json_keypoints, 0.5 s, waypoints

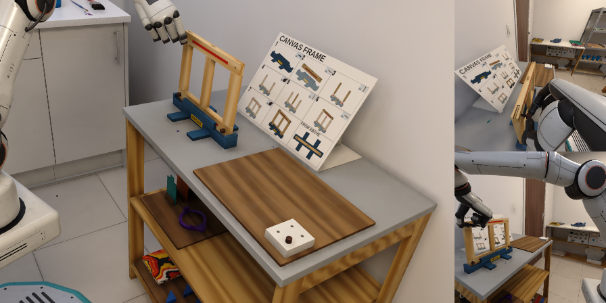R 747 43 231, 48 -14 -87, -41 -91 -8, 0, tips 23 50 154, 26 80 157, 9 64 89, -14 61 79, -31 60 72. Base. Camera -251 -862 671, 70 48 -52, 61 -79 10
{"arm": {"points": [689.7, 60.0, 335.2, 751.1, 52.0, 231.9, 742.7, 33.6, 230.4], "thumb": [23.5, 50.3, 154.0], "index": [26.1, 80.0, 156.8], "middle": [9.3, 63.8, 88.6], "ring": [-14.1, 60.8, 79.4], "little": [-31.1, 59.6, 71.8]}, "base": [0.0, 0.0, 0.000]}

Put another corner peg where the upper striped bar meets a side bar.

{"arm": {"points": [695.3, 57.5, 336.3, 755.5, 50.7, 232.2, 747.3, 32.5, 230.6], "thumb": [24.3, 54.4, 152.8], "index": [26.1, 75.9, 154.5], "middle": [9.3, 63.8, 88.5], "ring": [-14.2, 60.5, 79.6], "little": [-30.3, 58.9, 72.5]}}
